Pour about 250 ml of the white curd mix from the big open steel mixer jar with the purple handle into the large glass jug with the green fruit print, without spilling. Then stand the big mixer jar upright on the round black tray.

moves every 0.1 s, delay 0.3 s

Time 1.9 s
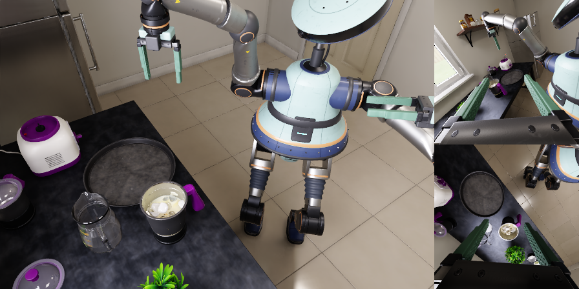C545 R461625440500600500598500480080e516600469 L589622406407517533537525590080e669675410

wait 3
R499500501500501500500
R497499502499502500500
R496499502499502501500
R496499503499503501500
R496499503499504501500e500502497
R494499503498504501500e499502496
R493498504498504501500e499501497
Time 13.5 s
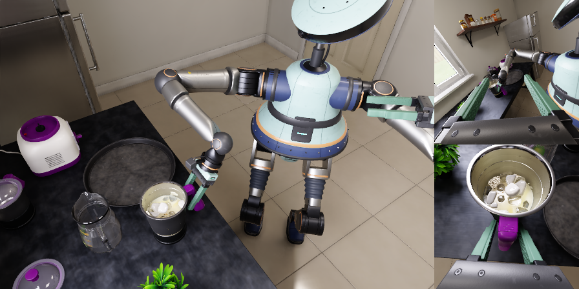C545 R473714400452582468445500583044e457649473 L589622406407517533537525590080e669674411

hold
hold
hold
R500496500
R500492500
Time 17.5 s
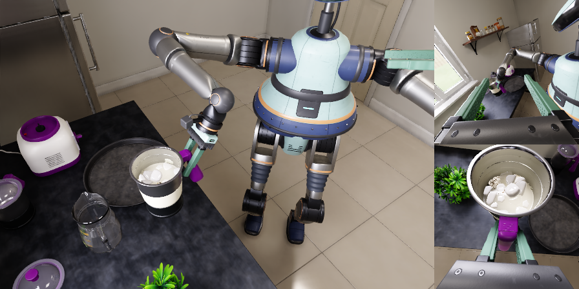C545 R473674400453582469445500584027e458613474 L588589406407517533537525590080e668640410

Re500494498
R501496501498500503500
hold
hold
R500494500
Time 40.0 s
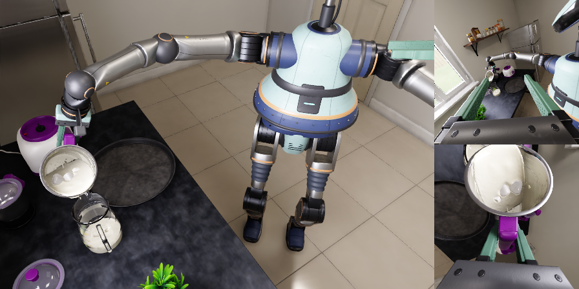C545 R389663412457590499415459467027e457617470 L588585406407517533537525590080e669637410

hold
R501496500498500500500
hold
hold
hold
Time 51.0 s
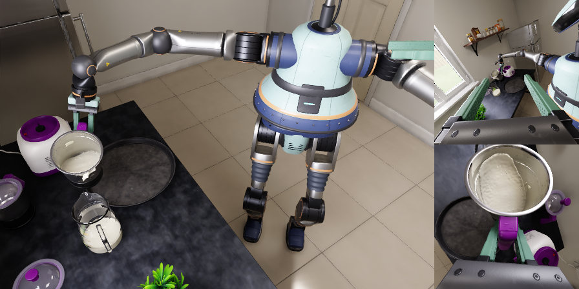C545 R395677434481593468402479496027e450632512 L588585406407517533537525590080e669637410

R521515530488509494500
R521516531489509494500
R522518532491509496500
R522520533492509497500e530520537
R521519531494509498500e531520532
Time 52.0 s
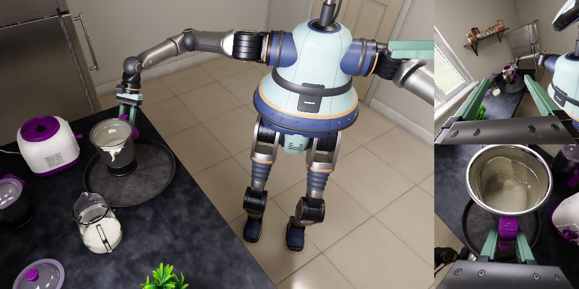C545 R415698464481583448405498531027e473651551 L588585406407517533537525590080e670637410

R501514500497500501500
R501510500
R501507501
R500505500
R501502500
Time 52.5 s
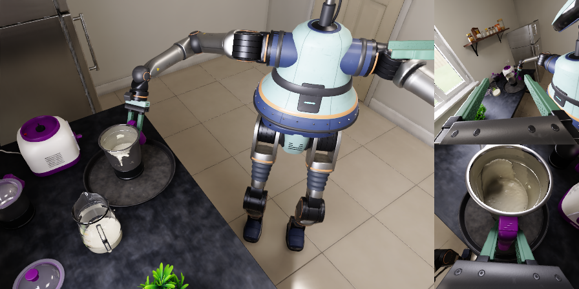C545 R417709469481583447406500534027e477655553 L588585406407517533537525590080e670637410

hold
hold
hold
hold
hold
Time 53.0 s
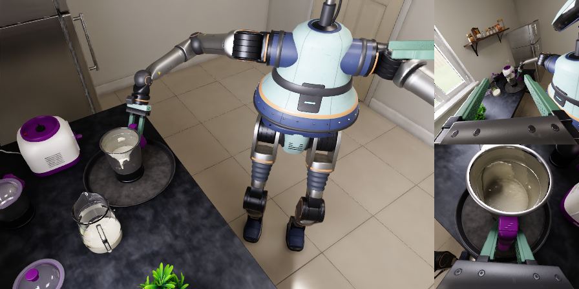C545 R417713469479582446406499534027e478656553 L588585406407517533537525590080e670637410

hold
hold
hold
hold
hold
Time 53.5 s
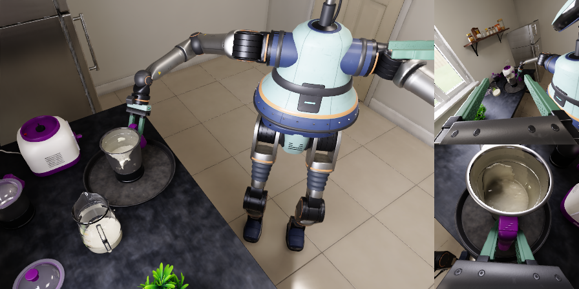C545 R417713469480582446406499534027e478656554 L588585406407517533537525590080e670637410

hold
hold
hold
hold
R500500500500500499522
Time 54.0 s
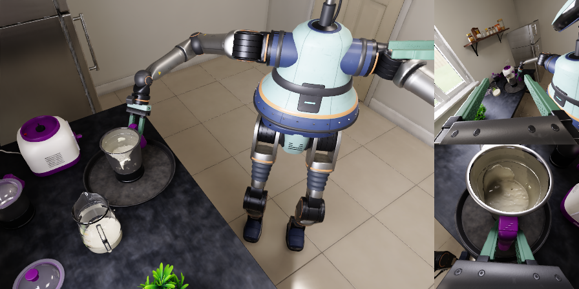C545 R417713469480582446406499534027e478656554 L588585406407517533537525590080e670637410

hold
hold
hold
hold
hold
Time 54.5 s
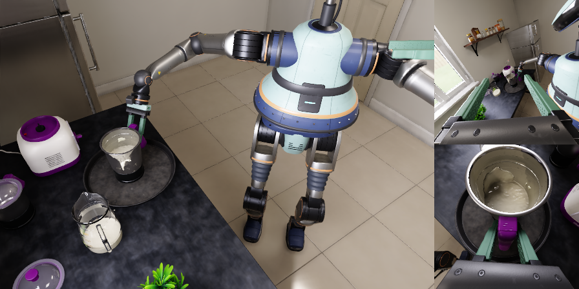C545 R417713469480582446406500534044e478656553 L589585406407517533537525590080e670637410

R501497502
R503490508
R506482514500500500505
R507475519499500501500e514484517
R509469523496500502514e521479522
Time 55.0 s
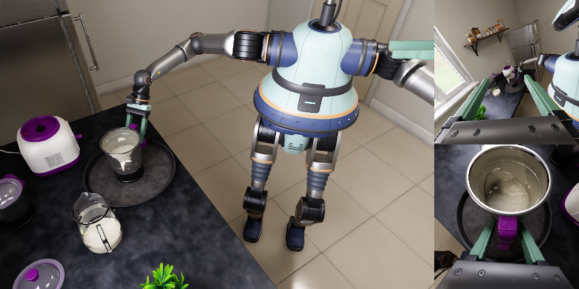C545 R418712469480582446406500534049e479655555 L588585406407517533537525590080e670637410

R511464525491500503500e529479524
R511465522490500503512e529472523
R507476515493500503500e516460515
R504486508495500502500e504451507
R502489506496500501500e500446501
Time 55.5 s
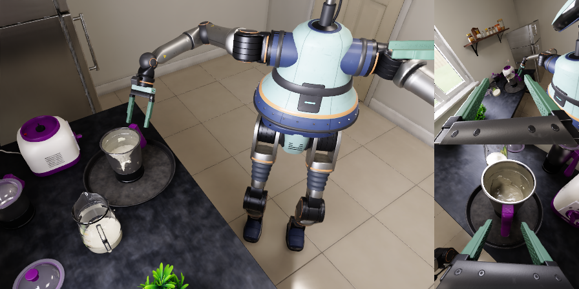C545 R422698480478577441406500534065e488648563 L588585406407517533537525590080e670637410

R503488506496500501500e499446496
R503488506496499501500e498447491
R502489508497500501505e496450486
R503490507497500501500e496455483
R503489507496500501500e496459480
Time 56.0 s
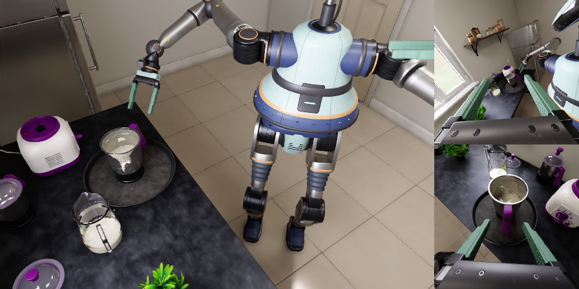C545 R425688485476570433406500534075e492615566 L588585406407517533537525590080e670637410

R503489507496500501500e495463477
R501490506497500502500e495469478
R500494503e497483487
Re499495496
R500499499
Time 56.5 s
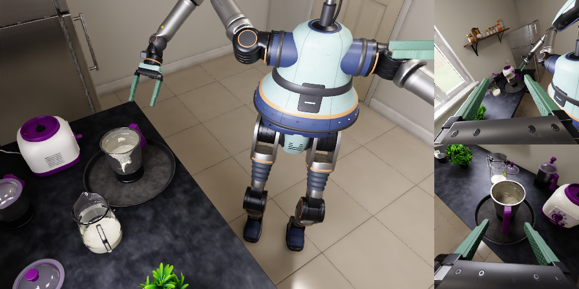C545 R427683489475566429406501534080e490597557 L589585406407517533536525590080e670637410

hold
hold
hold
R499501500
hold
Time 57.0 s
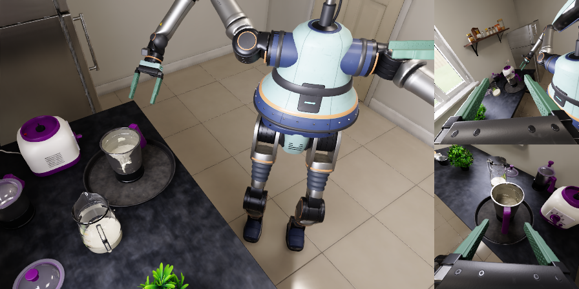C545 R427682490474565428406500534080e489592553 L589585406407517533537525590080e670637410

hold
hold
hold
hold
hold
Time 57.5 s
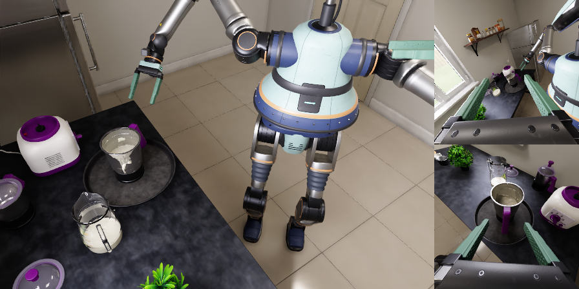C545 R427682490474565428406500534080e489593553 L588585406407517533537525590080e670637410

hold
hold
hold
hold
hold
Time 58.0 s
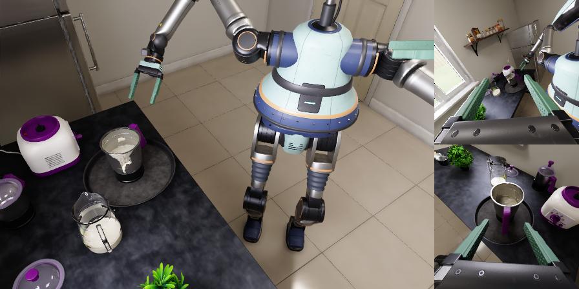C545 R427682490474565428406500534080e489593553 L588585406407517533537525590080e670637410

hold
hold
hold
hold
hold
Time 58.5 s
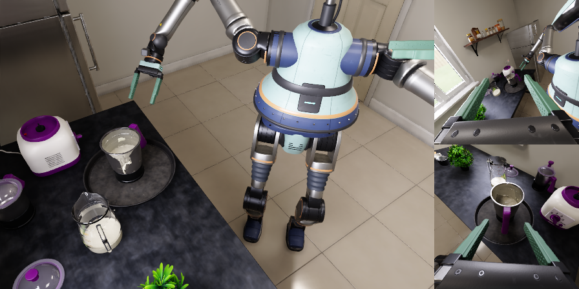C545 R427682490474565428406500534080e489593553 L588585406407517533537525590080e670637410

hold
hold
hold
hold
hold
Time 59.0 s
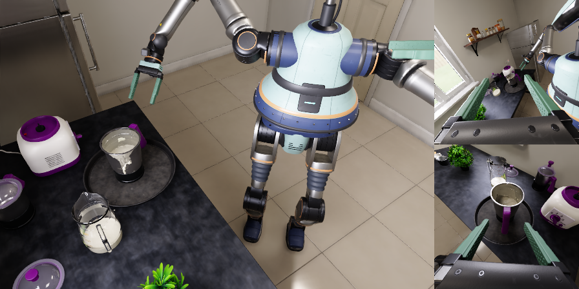C545 R427682490474565428406500534080e489593553 L589585406407517533537525590080e670637410

hold
hold
hold
hold
hold
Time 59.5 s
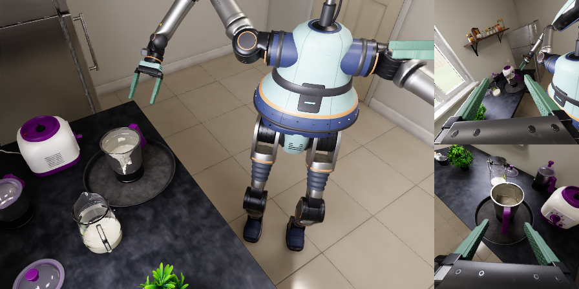C545 R427682490474565428406500534080e489593553 L589585406407517533537525590080e670637410

done
